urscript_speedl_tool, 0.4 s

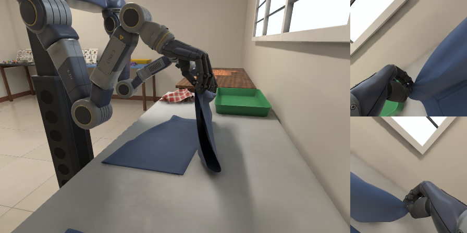R 65 118 542, 25 97 -6, 94 -25 -22, 0, tips 13 46 122, 23 52 126, 3 55 126, -12 47 121, -28 49 109. L 158 233 947, 25 97 -6, -94 26 22, 0, tips 15 -45 122, 24 -57 126, 4 -57 126, -12 -49 121, -28 -51 109. Base. Camera 386, 0 35 94, 100 1 0

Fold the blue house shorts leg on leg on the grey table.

speedl(in_tool([0.000, 0.071, 0.020, 0.00, 0.00, 0.00]), a=5) # right
rq_move(255) # right
set_thumb([0.000, 0.000, 0.000]) # right
set_index([0.000, 0.000, 0.000]) # right
set_middle([0.000, 0.000, 0.000]) # right
set_ring([0.000, 0.000, 0.000]) # right
set_little([0.000, 0.000, 0.000]) # right
speedl(in_tool([-0.003, -0.071, 0.018, 0.00, 0.00, 0.00]), a=5) # left
rq_move(255) # left
set_thumb([0.000, 0.000, 0.000]) # left
set_index([0.000, 0.000, 0.000]) # left
set_middle([0.000, 0.000, 0.000]) # left
set_ring([0.000, 0.000, 0.000]) # left
set_little([0.000, 0.000, 0.000]) # left
set_base([-0.074, -0.002, 0.000])
